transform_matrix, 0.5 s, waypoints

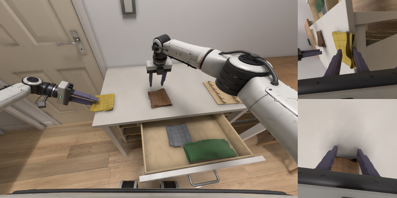R 650 -47 848, 18 2 -98, 14 -99 0, 63. L 521 313 821, 11 -81 -57, -8 56 -82, 34. Base. Head 0 48. Camera 149 0 1260, 67 0 -74, 0 -100 0
right matrix: 0.974 0.141 0.175 0.650 0.139 -0.990 0.024 -0.047 0.177 0.001 -0.984 0.848; gripper: 0.063
left matrix: -0.991 -0.079 0.111 0.521 -0.137 0.563 -0.815 0.313 0.002 -0.823 -0.569 0.821; gripper: 0.034
base: 0.000 0.000 0.000
head: 0.002 0.839

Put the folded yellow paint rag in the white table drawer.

right matrix: 0.974 0.141 0.175 0.650 0.139 -0.990 0.024 -0.047 0.177 0.001 -0.984 0.849
left matrix: -0.991 -0.107 0.085 0.521 -0.136 0.757 -0.640 0.308 0.004 -0.645 -0.764 0.820
